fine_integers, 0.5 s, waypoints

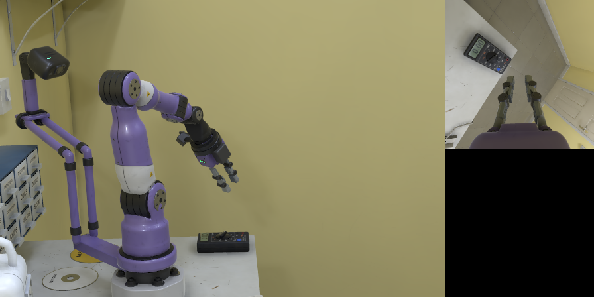R 285 50 914, 54 1 -84, 84 -1 54, 19. Camera -806 -1057 1391, 67 70 -25, 71 -70 -3
28540,4975,91372,19094,18915,5778,1946

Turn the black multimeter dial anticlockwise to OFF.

27980,6468,84872,29459,10320,1836,1918
